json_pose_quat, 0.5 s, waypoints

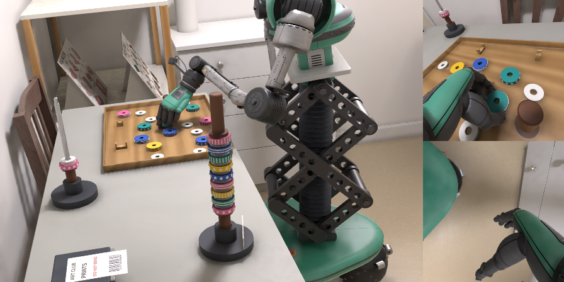R 7 -357 518, -69 16 -70, 60 -42 -68, 96, tips 15 -12 123, 21 106 124, 4 106 125, -13 107 122, -28 104 102. L 484 87 779, 30 -21 -93, -57 -82 0, 27, tips 16 -17 124, 15 -75 125, 6 -44 74, -10 -40 66, -21 -39 59. Base. Camera 243 1763 1460, 5 -91 -41, -100 -2 -7
{"right": {"position": [0.007, -0.357, 0.518], "rotation": [0.266, -0.794, -0.469, 0.280], "gripper": 0.096, "thumb": [0.015, -0.012, 0.123], "index": [0.021, 0.106, 0.124], "middle": [0.004, 0.106, 0.125], "ring": [-0.013, 0.107, 0.122], "little": [-0.028, 0.104, 0.102]}, "left": {"position": [0.484, 0.087, 0.779], "rotation": [0.055, 0.937, -0.295, 0.178], "gripper": 0.027, "thumb": [0.016, -0.017, 0.124], "index": [0.015, -0.075, 0.125], "middle": [0.006, -0.044, 0.074], "ring": [-0.010, -0.040, 0.066], "little": [-0.021, -0.039, 0.059]}, "base": [0.000, 0.000, 0.000]}

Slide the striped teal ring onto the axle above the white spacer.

{"left": {"position": [0.501, 0.135, 0.837], "rotation": [0.052, 0.938, -0.295, 0.177], "gripper": 0.012, "thumb": [0.015, -0.025, 0.123], "index": [0.015, -0.067, 0.124], "middle": [0.006, -0.044, 0.069], "ring": [-0.010, -0.040, 0.061], "little": [-0.021, -0.039, 0.055]}}
